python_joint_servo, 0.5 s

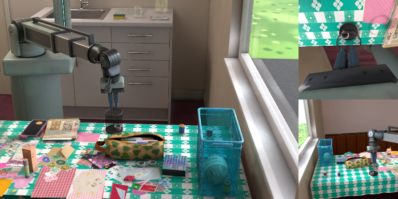R joints -36 91 117 116 8 -99 -144, 604 432 123, -20 3 -98, 0 -100 -3, 11. Camera 2239 443 828, -92 8 -39, 8 100 0
arm.servo_j([-0.620, 1.591, 0.117, 0.116, 0.141, -1.733, -2.515])
arm.gripper.move(0.011)

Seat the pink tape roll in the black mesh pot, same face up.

arm.servo_j([-0.610, 1.524, 0.124, 0.123, 0.194, -1.751, -2.428])
